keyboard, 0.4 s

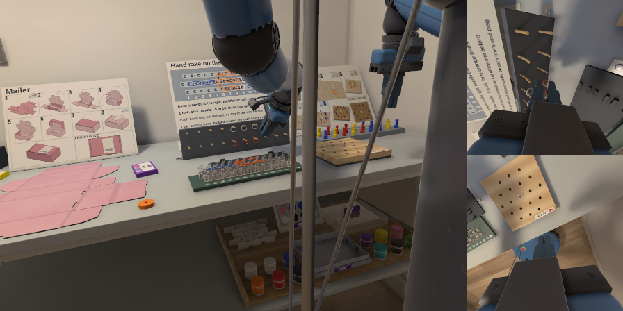R 375 87 649, 0 99 14, 100 0 -2, 2. L 91 174 850, -29 74 61, 9 66 -75, 12. Base. Camera 250, -2 28 96, 100 8 0

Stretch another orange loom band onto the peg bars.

R> z4 L> a3 f7 w5
